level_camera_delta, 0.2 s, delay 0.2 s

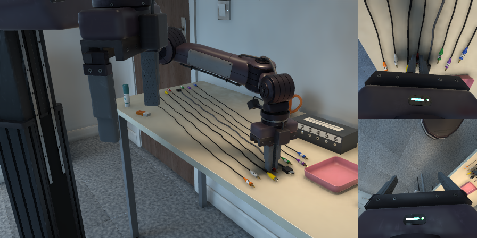R -61 132 375, 0 100 0, 30 0 95, 110. L 225 431 759, 0 100 0, 94 0 34, 8. Base. Camera 444, -2 36 93, 100 4 0

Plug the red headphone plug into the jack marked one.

R500500500500500500500 L503476508500494500492 B500500500
